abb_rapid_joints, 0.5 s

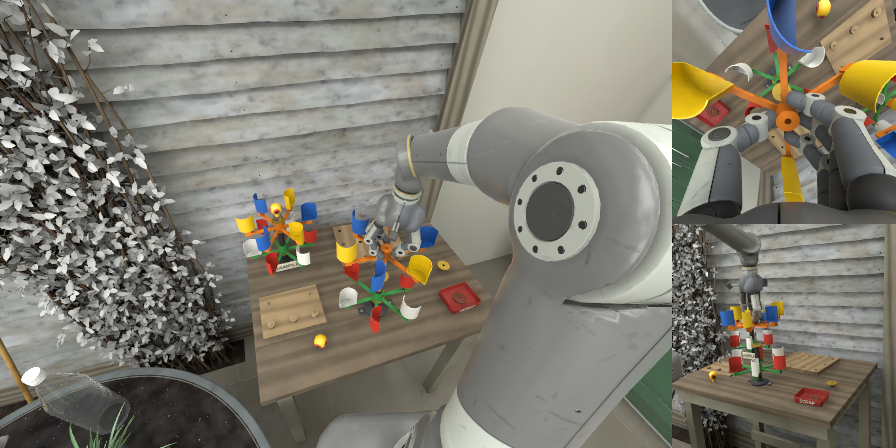R joints 32 8 31 113 -18 68 -85, 518 -5 295, 5 8 -100, 43 90 9, 25, tips 0 -21 175, 30 11 175, 0 28 180, -30 12 175. Torso joints 786. Base. Camera 23 154 841, 74 -3 -68, -4 -100 0
MoveAbsJ [32.0,7.9,30.8,112.9,-18.2,67.9,-85.0], vmax, fine, tool0;
g_MoveTo 25.1;
Set_thumb [0.0,-20.8,175.2];
Set_index [30.3,11.3,175.4];
Set_middle [0.0,27.6,179.7];
Set_ring [-30.3,11.8,175.3];
Set_torso [785.9];
Set_base [0.0,0.0,0.0];

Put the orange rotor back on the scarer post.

MoveAbsJ [31.9,8.3,30.8,113.1,-18.1,67.6,-84.8], vmax, fine, tool0;
g_MoveTo 10.3;
Set_thumb [0.0,-9.7,171.6];
Set_middle [0.0,8.6,173.7];
Set_ring [-30.3,12.5,175.3];
Set_base [-0.1,0.0,0.0];
